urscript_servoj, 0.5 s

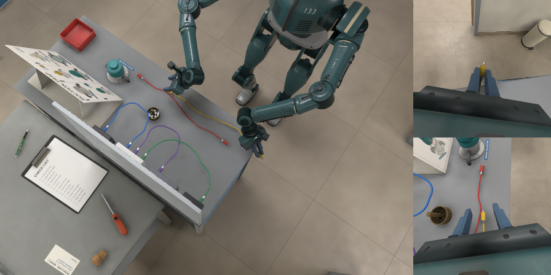R joints 77 30 -88 75 -133 102 117, 580 -293 935, 17 -60 -78, -96 -28 1, 47. L joints 88 12 -115 63 -112 89 127, 594 209 901, 19 60 -78, 95 -31 -1, 13. Torso joints 425. Base. Camera 1070 247 2431, -25 -16 -95, -59 81 2
servoj([1.3448, 0.5216, -1.5308, 1.3026, -2.3244, 1.7808, 2.0425]) # right
rq_move(146) # right
servoj([1.5310, 0.2180, -2.0054, 1.0914, -1.9606, 1.5525, 2.2223]) # left
rq_move(226) # left
set_torso([0.425])
set_base([0.000, 0.000, 0.0000])

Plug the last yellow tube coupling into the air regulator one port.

servoj([1.3759, 0.3039, -1.5891, 1.1942, -2.2682, 1.8270, 2.1528]) # right
servoj([1.5593, 0.3771, -2.0299, 1.1847, -1.9927, 1.4982, 2.1789]) # left
rq_move(255) # left
